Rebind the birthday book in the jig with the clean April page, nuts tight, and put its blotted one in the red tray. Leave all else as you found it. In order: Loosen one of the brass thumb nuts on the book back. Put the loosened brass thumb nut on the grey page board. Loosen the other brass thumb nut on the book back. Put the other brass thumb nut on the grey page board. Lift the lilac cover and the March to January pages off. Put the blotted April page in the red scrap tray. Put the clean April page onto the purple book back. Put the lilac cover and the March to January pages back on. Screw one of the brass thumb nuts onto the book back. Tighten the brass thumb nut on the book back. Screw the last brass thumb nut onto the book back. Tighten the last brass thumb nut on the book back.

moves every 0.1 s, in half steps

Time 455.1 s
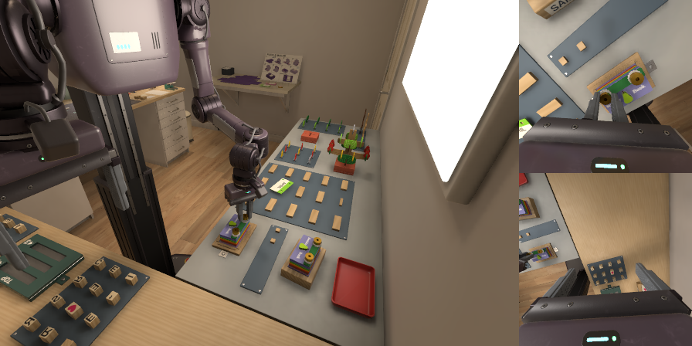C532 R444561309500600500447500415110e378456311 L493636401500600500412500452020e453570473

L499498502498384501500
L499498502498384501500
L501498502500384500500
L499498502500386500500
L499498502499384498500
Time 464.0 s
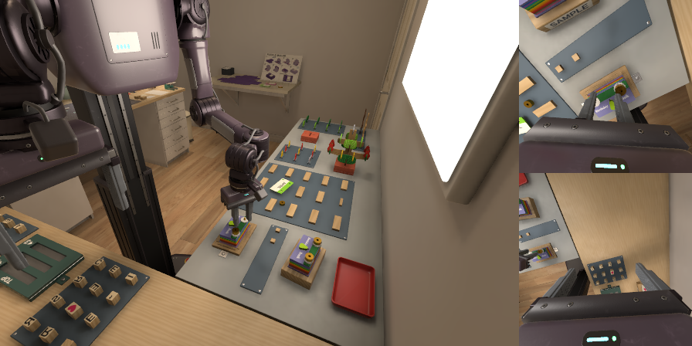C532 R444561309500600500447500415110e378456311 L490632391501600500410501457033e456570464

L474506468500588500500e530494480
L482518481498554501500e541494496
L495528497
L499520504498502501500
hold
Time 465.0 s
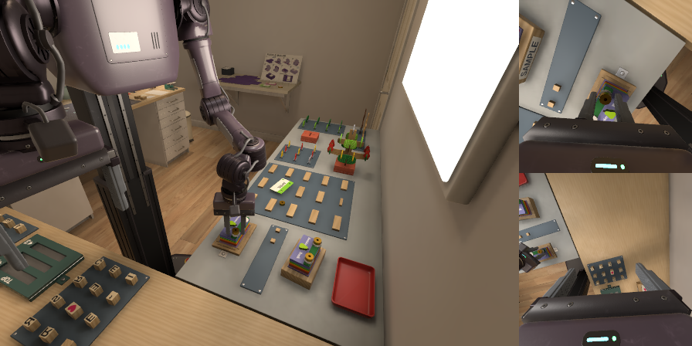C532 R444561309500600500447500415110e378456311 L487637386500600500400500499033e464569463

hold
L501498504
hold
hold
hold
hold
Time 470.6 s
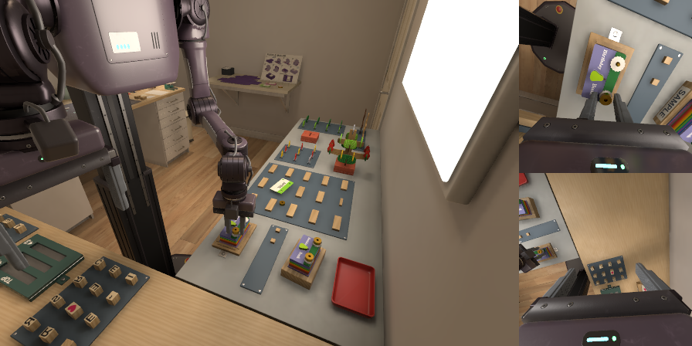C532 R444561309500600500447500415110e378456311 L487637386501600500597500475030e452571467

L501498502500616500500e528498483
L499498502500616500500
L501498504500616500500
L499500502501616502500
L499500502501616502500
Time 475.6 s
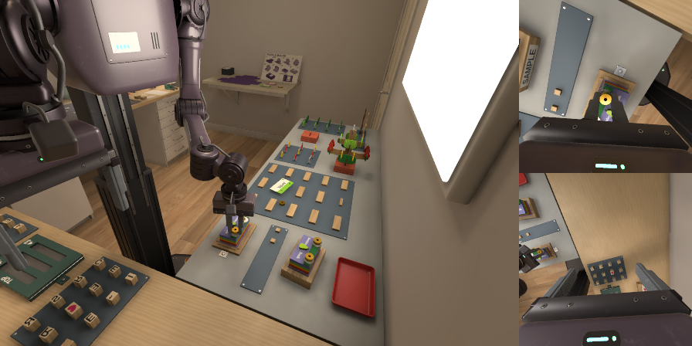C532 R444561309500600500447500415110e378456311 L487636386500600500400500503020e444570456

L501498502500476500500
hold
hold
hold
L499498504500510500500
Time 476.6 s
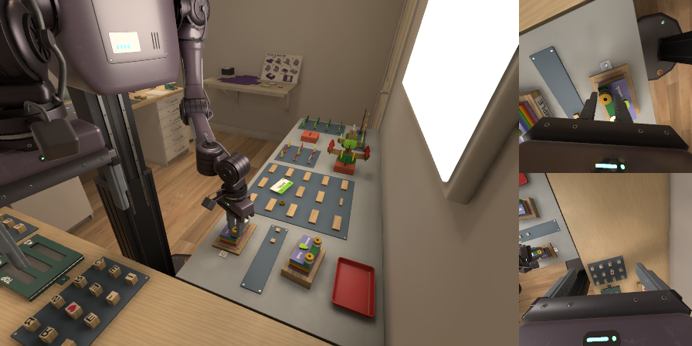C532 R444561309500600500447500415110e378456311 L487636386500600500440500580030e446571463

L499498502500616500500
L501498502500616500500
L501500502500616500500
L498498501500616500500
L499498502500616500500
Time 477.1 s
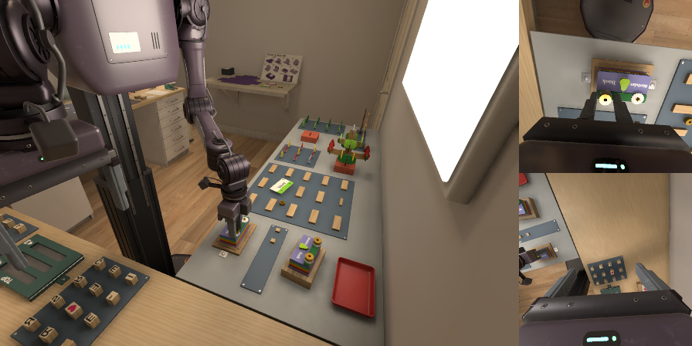C532 R444561309500600500447500415110e378456311 L487636386501600500546499589030e448571467

L501500504500616500500
L501498502501616502500
L499498502501616502500
L498500501500618500500
L499500502500618500500
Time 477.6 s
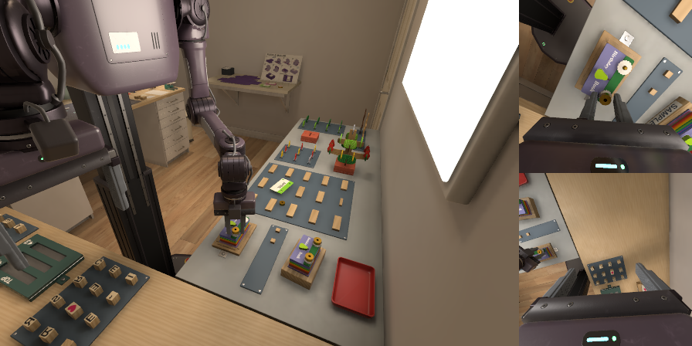C532 R444561309500600500447500415110e378456311 L487636386501600500600500497030e451571468

L499498502500616500500
L499498502500616500500e528496483
L499500504501616502500
L501498504501616502500
L498498501500616500500
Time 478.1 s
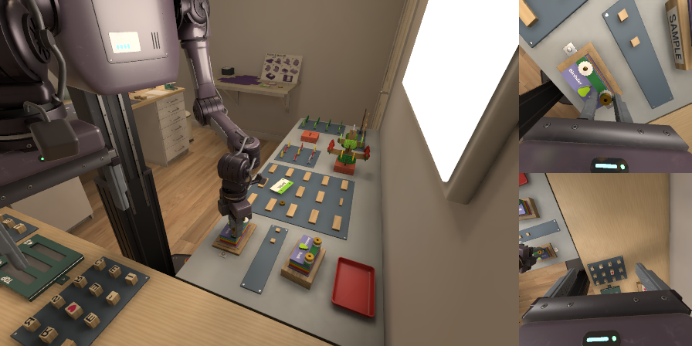C532 R444561309500600500447500415110e378456311 L487636386500600500541500409030e458570464

L499500502500616500500
L499500502500616500500
L499498504500616500500e533492490
L499498504501616502500e504498493
L499498502501616502500e500498494
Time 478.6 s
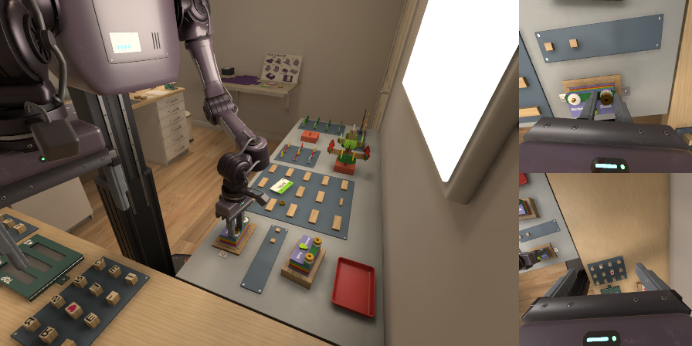C532 R444561309500600500447500415110e378456311 L487636386500600500445500417030e467568463

L499498502500616500500e503498497
L499500502500618500500e506498498
L501500502500610500483e510498497
L501498502500566500500
L499498502500522500500
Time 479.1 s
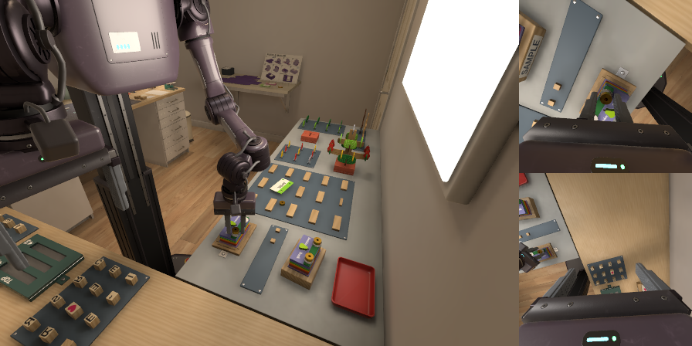C532 R444561309500600500447500415110e378456311 L487636386500600500400500498030e468568462

hold
hold
hold
hold
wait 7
L499500504498452501500
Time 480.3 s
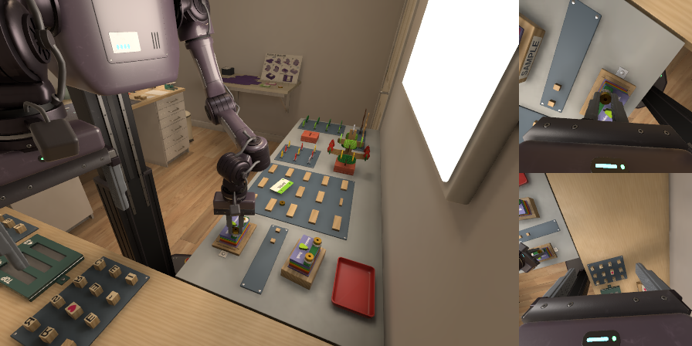C532 R444561309500600500447500415110e378456311 L487636386500600500400500498020e468568462

L499498502498402501500e450514507
L499498504500384500500
L499500504500382500500
L499500502500382500500
L499498502500382500500
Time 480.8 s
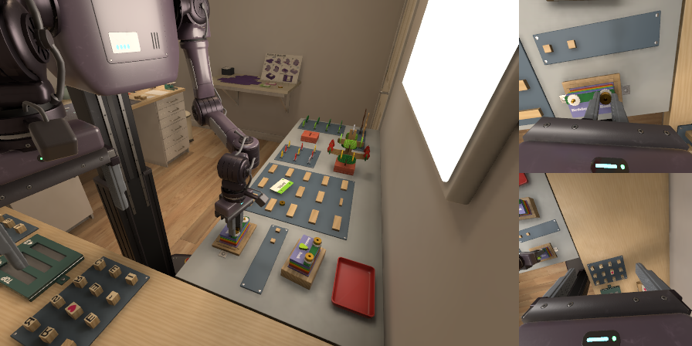C532 R444561309500600500447500415110e378456311 L487636386500600500451500413020e456570465

L499498502500384500500
L499500502500384500500
L499498504499384498500
L499498504500382500500
L501500504500382500500
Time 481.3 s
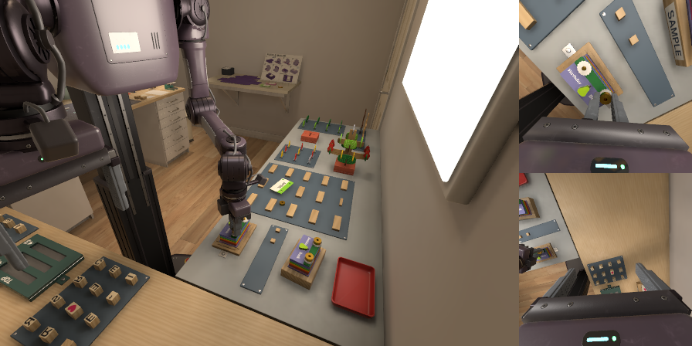C532 R444561309500600500447500415110e378456311 L487636386500600500548500412020e450571468

L501500504500384500500
L501498504500384500500
L499500504500384500500
L499500504500384500500
L499500504500384500500
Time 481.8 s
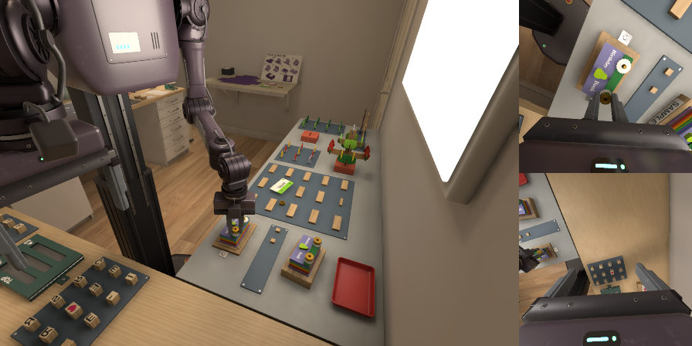C532 R444561309500600500447500415110e378456311 L487636386500600500599500516020e447571467

L499500504500382500500
L499500504500382500500
L499500504500384500500e494498468
L499500504500384500500
L499500502500384500500
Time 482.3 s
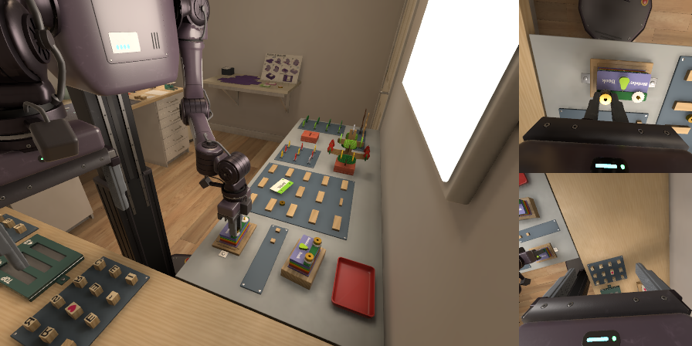C532 R444561309500600500447500415110e378456311 L487636386500600500539500592020e446571462

L499500502500384500500
L499498502500384500500e490494467
L499498502500384500500e495496483
L499500502500382500500e497498490
L499498502500382500500e500500494
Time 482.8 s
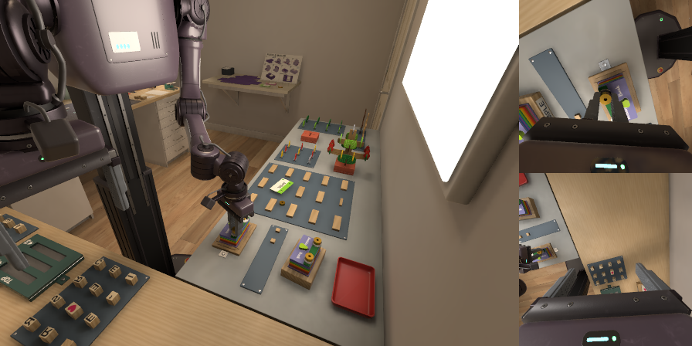C532 R444561309500600500447500415110e378455311 L487636386500600500426500567020e444569456

L499498502500384500500e501502498
L499498502500392500510e501500496
L499498502500432500500
L499500502500476500500
hold
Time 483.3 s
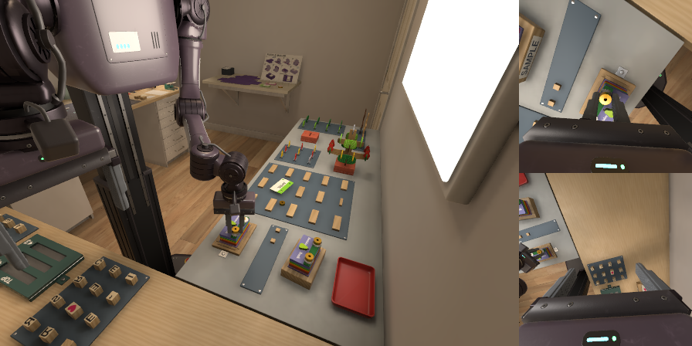C532 R444561309500600500447500415110e378456311 L487636386500600500400500498030e443569455

hold
L501498502
L501498502500508500500
L501498502500550500500
L501498502498594501500
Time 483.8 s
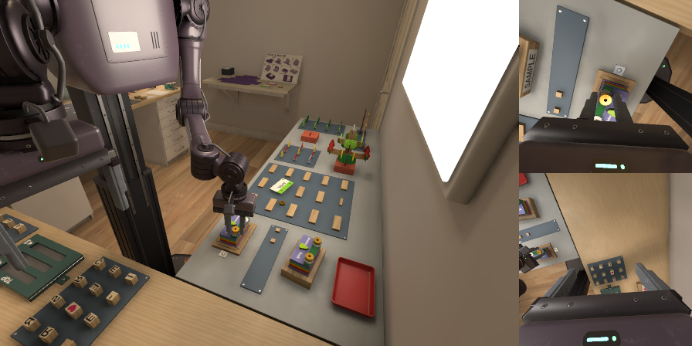C532 R444561309500600500447500415110e378456311 L487636386500600500403500525030e444570457

L499498504498614501500
L499498504500618500500
L499500502500616500500
L499500502500616500500
L499498502498616501500
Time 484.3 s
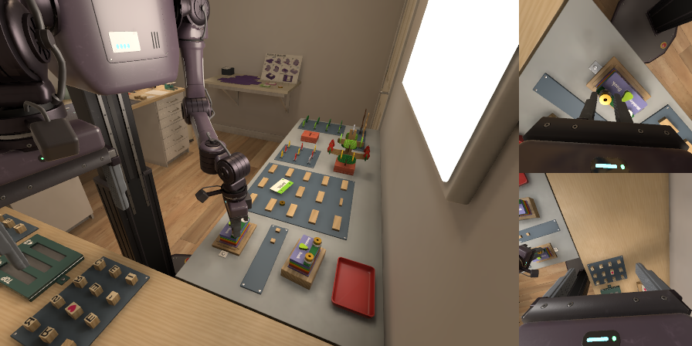C532 R444561309500600500447500415110e378456311 L487636386500600500480500598030e447570465

L499498502498616501500
L499498502500616500500
L501500502500616500500
L501500502500616500500
L499498502500618500500
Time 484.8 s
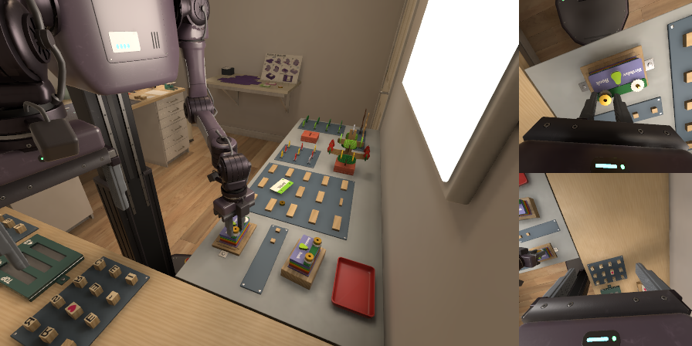C532 R444561309500600500447500415110e378456311 L487636386500600500572500569030e448571468

L501498502500618500500
L501498502500616500500
L499500502500616500500
L499500502501616502500
L499498502501616502500
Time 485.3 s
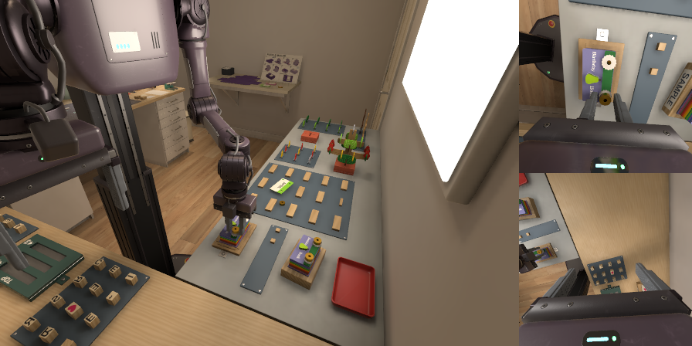C532 R444561309500600500447500415110e378456311 L487636386500600500593500464030e452570467

L498498501500616500500
L499500502500616500500
L499500504500616500500
L499498502500616500500e549492481
L499498502500616500500
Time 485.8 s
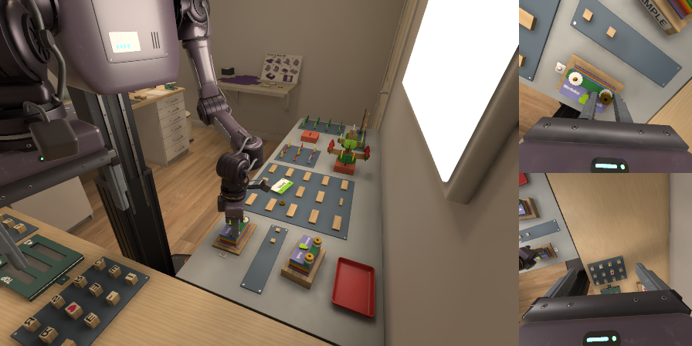C532 R444561309500600500447500415110e378456311 L487636386501600500497500400030e461569464

L501498502501616502500e538492486
L499500504501616502500e510498491
L497500503500618500500e499500496
L497498503500618500500e501500498
L499498502500616500500e503498495
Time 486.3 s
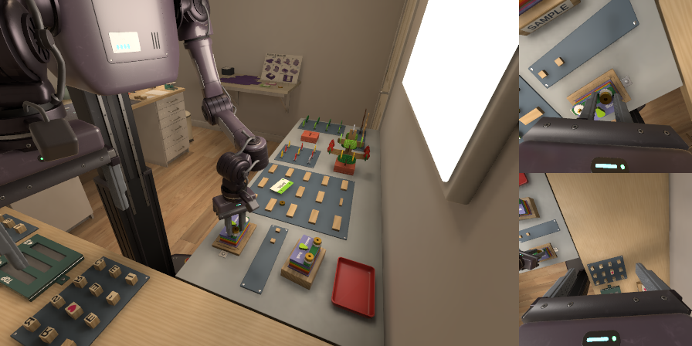C532 R444561309500600500447500415110e377456311 L487636386500600500409500459030e466568463

L501498502500608500483e507498496
L501500502500568500500
hold
hold
hold
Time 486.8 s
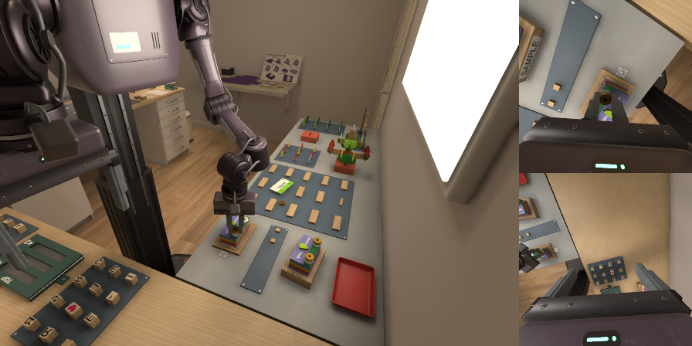C532 R444561309500600500447500415110e378456311 L487636386500600500400500499020e467568462

hold
hold
hold
L499498502500452500500e471508501
L499496502500402500500
L499496502499384498500
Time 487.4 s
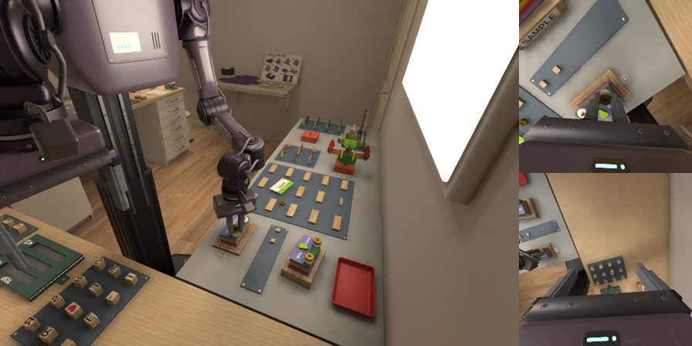C532 R444561309500600500447500415110e378456311 L487636386500600500407500463020e461569463

L499498502499382498500
L499498504498384501500
L501498504498384501500
L499498502500384500500
L499498502502384499500
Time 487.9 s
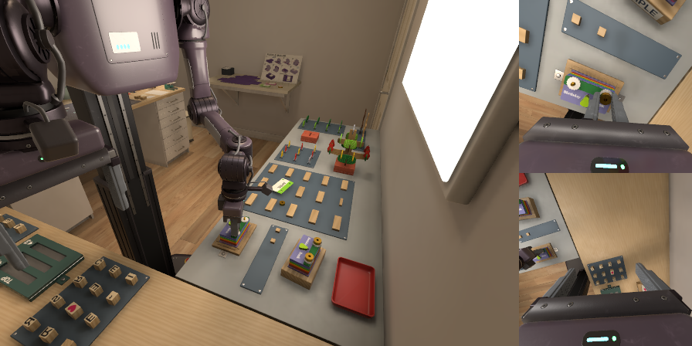C532 R444561309500600500447500415110e378456311 L487636386500600500494500400020e452571467

L499498502500384500500
L499498502500384500500
L499498504500384500500
L499498504500384500500
L501498504502384499500
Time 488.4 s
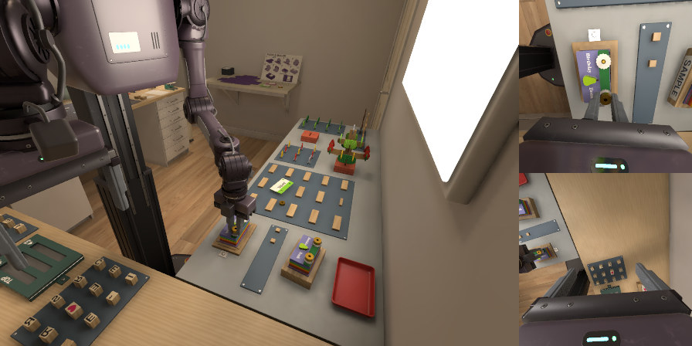C532 R444561309500600500447500415110e378456311 L487636386500600499592500461020e448571468

L499498502502384499500
L499498504500384500500
L499498504500384500500
L499498502500382500500
L499498502500384500500e498498471
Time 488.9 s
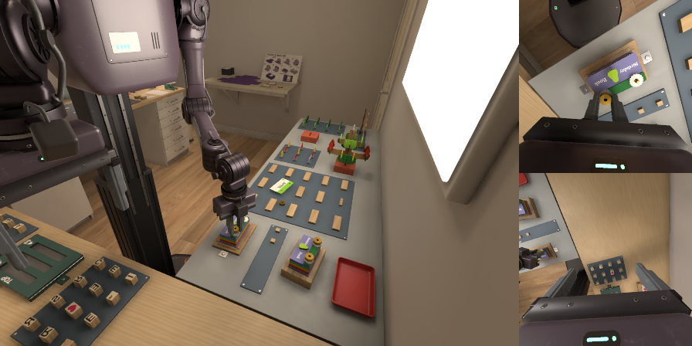C532 R444561309500600500447500415110e378456311 L487636386500600500575500566020e447571466

L499498502500384500500
L499498502500384500500
L499498502501384502500
L499498502501384502500
L499498504500384500500e493494469
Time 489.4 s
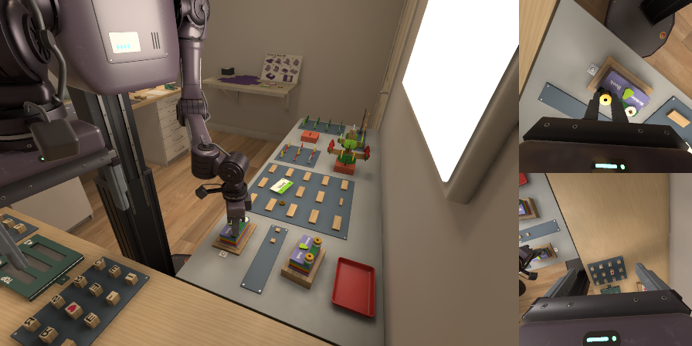C532 R444561309500600500447500415110e378456311 L487636386500600500474500597020e444570458

L499498502500384500500e497498484
L499498502500382500500e503500495
L499498504500382500500e503500495
L499498504498384501500e500500494
L499498502500384500500e504500499
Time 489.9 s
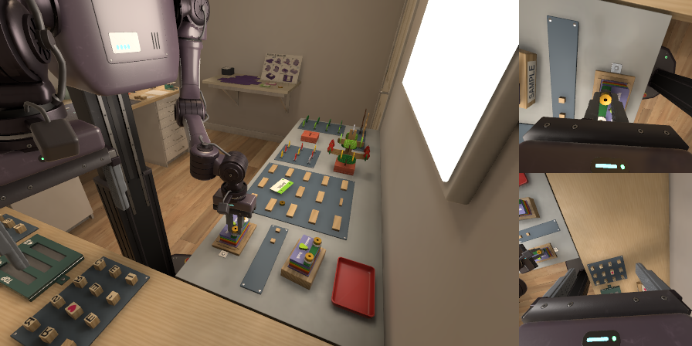C532 R444561309500600500447500415110e378456311 L487636386500600500402500519020e443570456

L499498502500382500500e505498496
L499496502500390500500e503498495
L499494502500432500500
L501494502
L501494502
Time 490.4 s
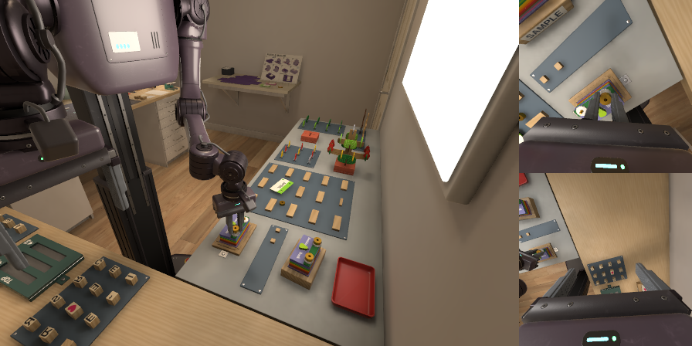C532 R444561309500600500447500415110e378456311 L487635386500600500410500457020e444569456

L499492504
hold
hold
L501498502
hold
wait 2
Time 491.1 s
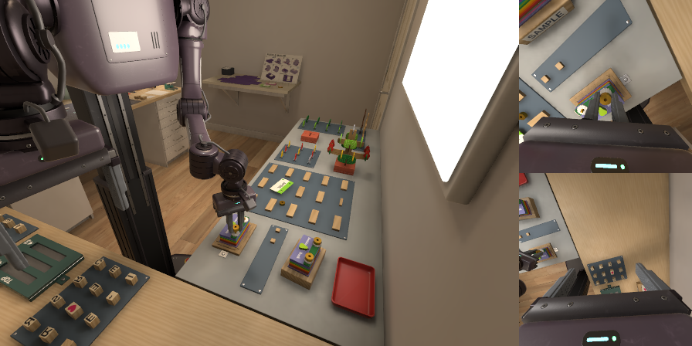C532 R444561309500600500447500415110e378456311 L487634386500600500410501457020e445569456

Le504502507
Le507504517
Le506504521
Le504504520
Le501504518
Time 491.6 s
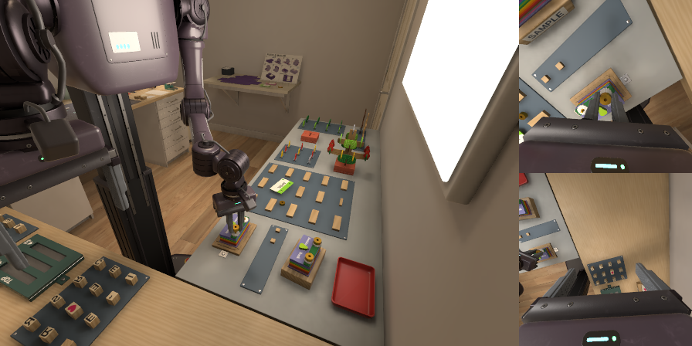C532 R444561309500600500447500415110e378456311 L487634386500600500410501457020e447570461

Le501502516
L501498502498498501500
L508488512498494501500e502502514
L520476525500486500500e511502522
L542480548500474500500
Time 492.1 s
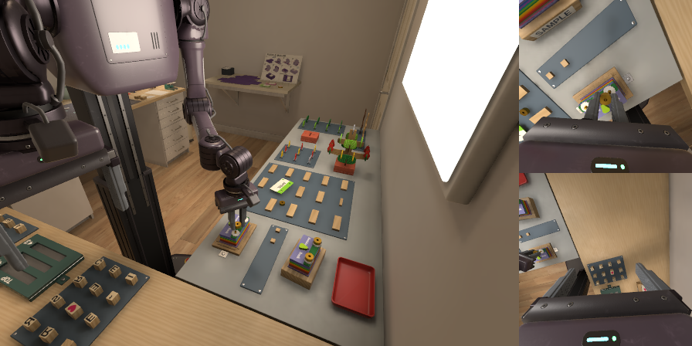C532 R444561309500600500447500415110e378456311 L489632388500600500412500452020e448571466

L561492569500464500500
L570498579500458500500
L570500579500456500500
L570500579500454500500
L570500577500456500500
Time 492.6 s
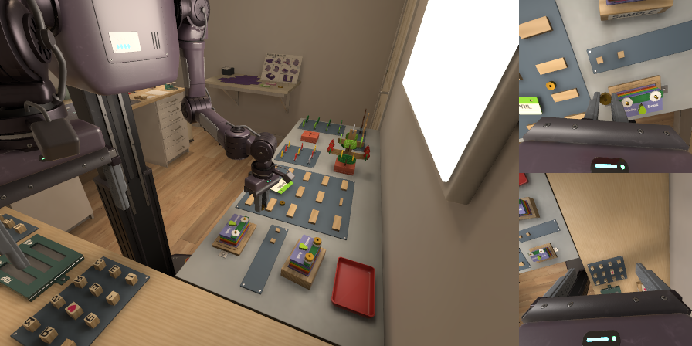C532 R444561309500600500447500415110e378456311 L508631409500600499438499422020e446571470

L566502574500458500500
L563506569502462499500
L544522549502474499500
L522538525499488498500
L505548511499496498500
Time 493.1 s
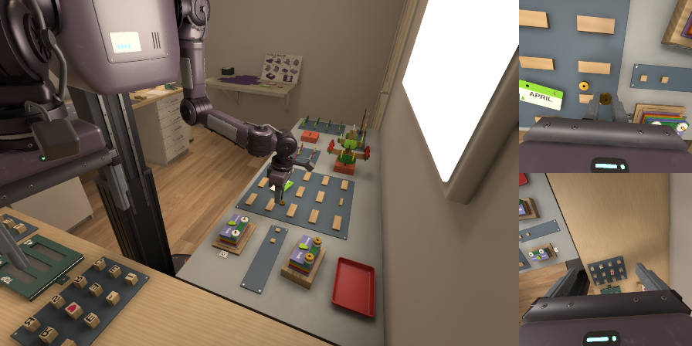C532 R444561309500600500447500415110e378456311 L521636423500600500463499407020e446571464

L499550502
L498548501e495498476
L498542501
L499528502
L501510502500500500510
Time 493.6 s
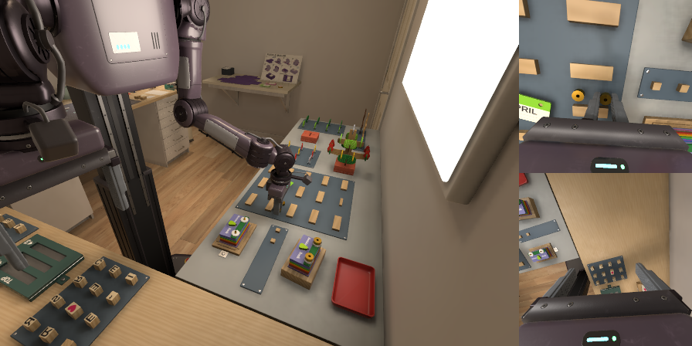C532 R444561309500600500447500415110e378456311 L521648423500600500463500407020e444570458

L501502502
hold
hold
hold
hold
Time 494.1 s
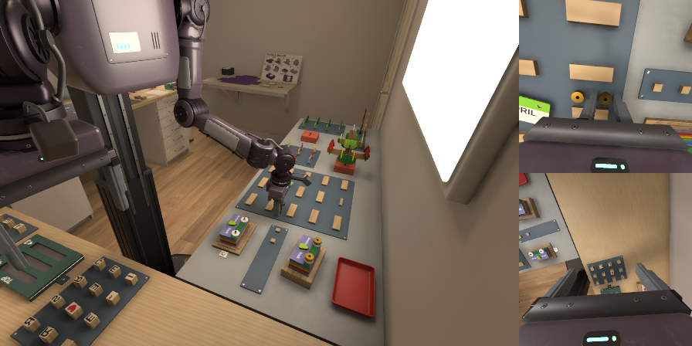C532 R444561309500600500447500415110e378456311 L521648423500600500463500407030e444570458

L499474502
L499450502
L496438501499504498500
L488438493500516500509
L463460476500544500500
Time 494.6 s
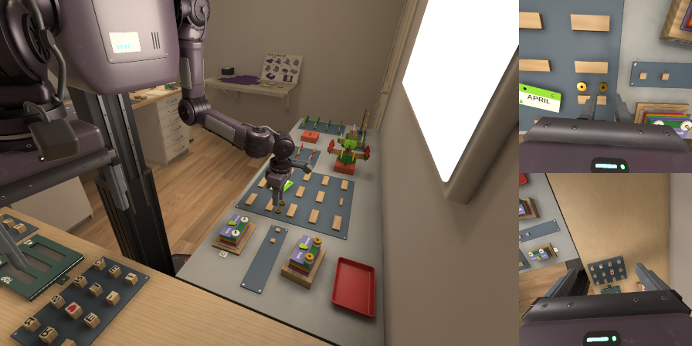C532 R444561309500600500447500415110e378456311 L519635422501600500454500411030e445571466

L442484459500574500519
L428496449500592500500
L422498444500598500513
L420500443501600502500
L422500444501600502509
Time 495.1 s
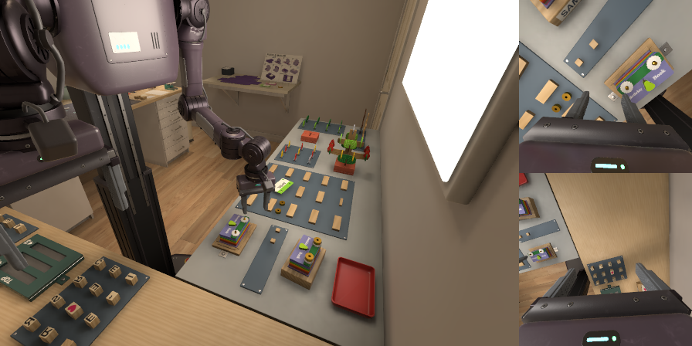C532 R444561309500600500447500415110e378456311 L499634406500600501402500481066e442570474

L427500447498594501500
L433502451498584501500
L455512468498558501500
L476524484498530501500
L490530495500512500500
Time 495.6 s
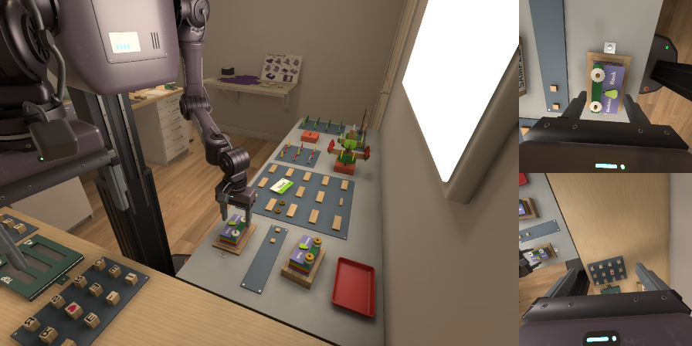C532 R444561309500600500447500415110e378456311 L486637397501600500407501536069e443570475

L498530501
L501518502
hold
hold
hold
L499498504498500501485
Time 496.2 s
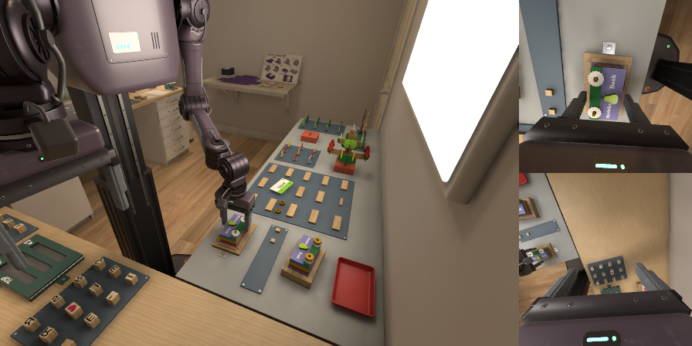C532 R444561309500600500447500415110e378456311 L486641397501600500407500537069e442570474

hold
L501500502
hold
hold
hold
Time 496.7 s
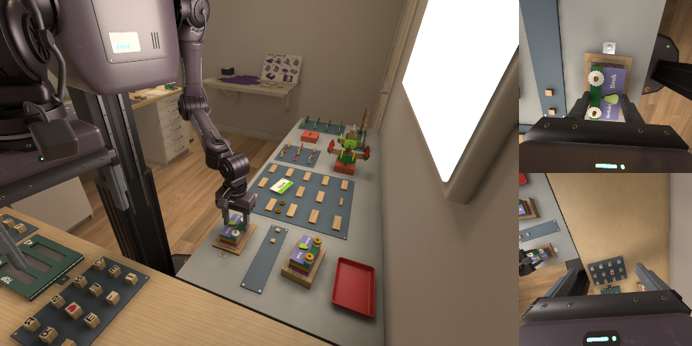C532 R444561309500600500447500415110e378456311 L486641397500600500407500537056e442570474

hold
hold
L499498502500500500497
hold
hold
L501498502500500500510
hold
L499500502
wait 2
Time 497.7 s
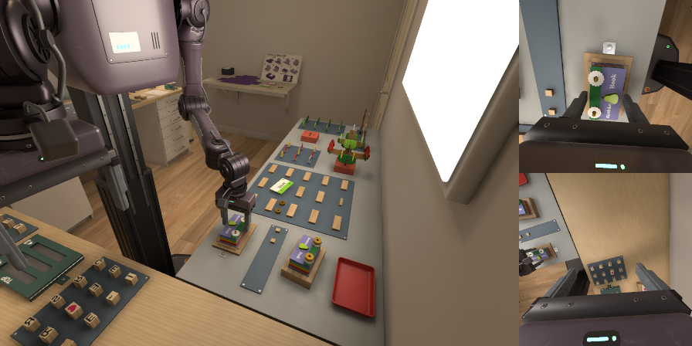C532 R444561309500600500447500415110e378456311 L486641397500600500407500537066e442570474

hold
hold
hold
L501498502
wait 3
L499498504
hold
L499498502
L501498502
hold
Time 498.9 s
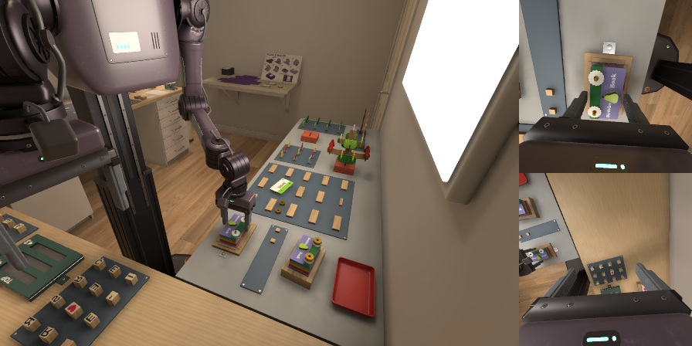C532 R444561309500600500447500415110e378456311 L486641397500600500407500537066e442570474

hold
L499500502500500500487
hold
L499498502
hold
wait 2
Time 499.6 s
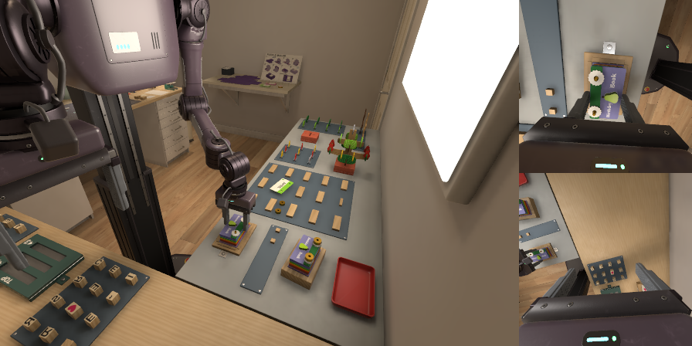C532 R444561309500600500447500415110e378456311 L486641397500600500407500537056e442570474

hold
hold
L501500502500500500510
hold
hold
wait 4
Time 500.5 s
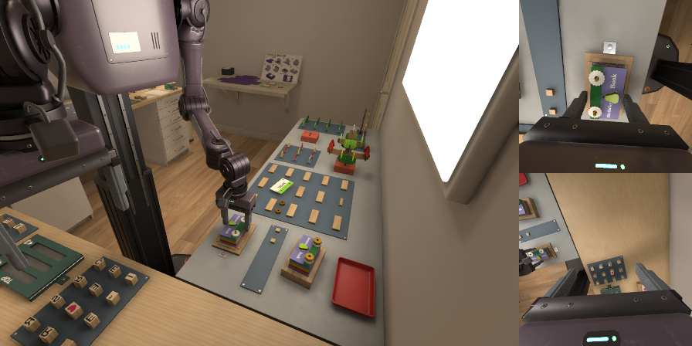C532 R444561309500600500447500415110e378456311 L486641397500600500407500537066e442570474

hold
L499500502
hold
L499500502
hold
hold
L499498502500500500487
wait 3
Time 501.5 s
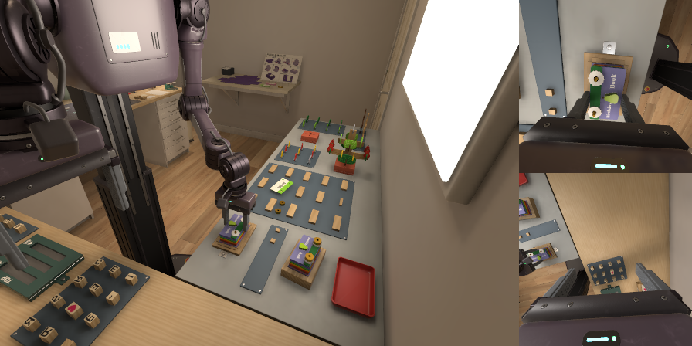C532 R444561309500600500447500415110e378456311 L486641397500600500407500537056e442570474

hold
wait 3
L499494502
L499486502
L499478502
L499474504
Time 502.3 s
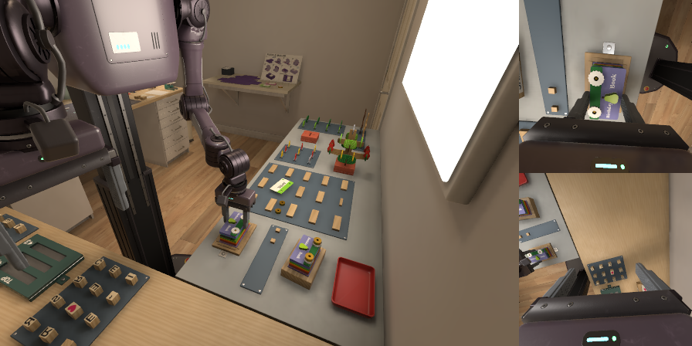C532 R444561309500600500447500415110e378456311 L486638397500600500407500537056e443570475

L499472502
L499476502
L501484502
hold
hold
hold
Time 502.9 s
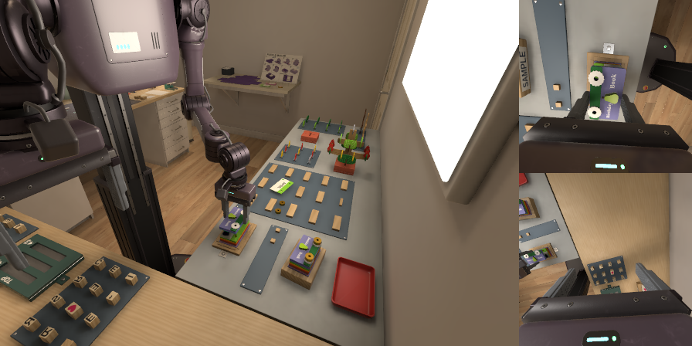C532 R444561309500600500447500415110e378456311 L486634397500600500407500537056e444570476

L506498532
L514498560498498501500
L517500576
L517500585500498500500
L520500586
